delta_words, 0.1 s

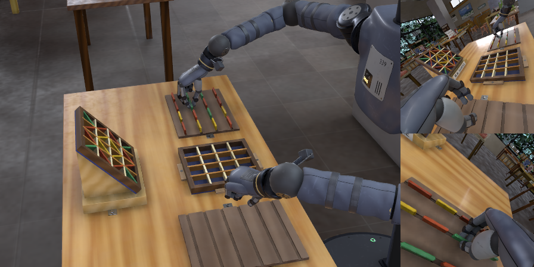R -62 905 1668, 0 100 0, -99 0 -15, 1, tips 15 39 125, 24 55 125, 6 55 125, -10 40 63, -21 39 57. L 80 836 1058, -6 94 33, 72 27 -64, 24, tips 15 -27 124, 24 -66 125, 6 -66 126, -10 -40 66, -21 -39 60. Base. Camera 929, -2 53 85, 100 3 0

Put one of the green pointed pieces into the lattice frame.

R down 2 close 1t502519493i498491497m499491496r500500496l500501498 L left 1 close 1t500499500i500500500m500500500r500500500l500500500 B500500500
